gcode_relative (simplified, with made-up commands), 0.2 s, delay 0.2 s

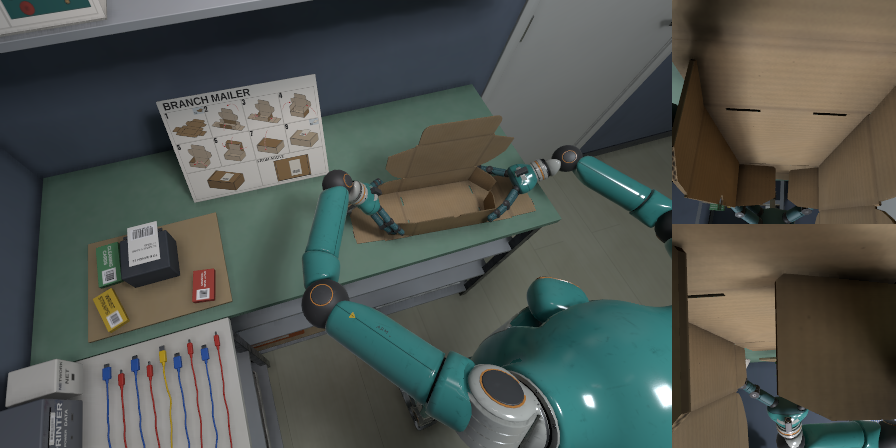R 503 -117 49, 7 86 -51, -100 9 1, 126, tips 0 -92 135, 12 76 146, -12 79 144. L 536 164 54, -6 -66 -74, 100 -9 0, 126, tips 0 90 136, 12 -67 147, -12 -81 143. Base. Camera 93 478 959, 43 -15 -89, -30 -95 1

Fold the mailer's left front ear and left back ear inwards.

T1 M100 (thumb) 0.0 1.6 0.8
T1 M100 (index) 0.0 -3.6 1.4
T1 M100 (middle) 0.0 -1.1 0.1
T2 G91 G1 X-0.8 Y-10.5 Z0.0 A-0.3 B0.0 C0.0 S72.4
T2 M100 (thumb) 0.0 -11.0 1.8
T2 M100 (index) 0.0 9.9 -1.6
T2 M100 (middle) 0.0 11.2 -0.9
